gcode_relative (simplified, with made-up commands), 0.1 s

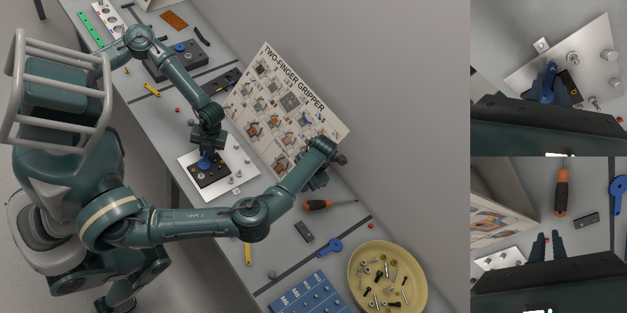R 591 -336 906, 0 -1 -100, -17 -99 1, 15. L 427 -51 836, 0 -1 -100, 69 -72 1, 22. Base. Camera -42 -629 1995, 39 38 -84, 81 -57 13

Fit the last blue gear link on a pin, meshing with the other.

T1 G91 G1 X-1.0 Y-4.4 Z-1.0 A0.0 B0.0 C-3.8 S28.4
T2 G91 G1 X0.0 Y0.0 Z8.0
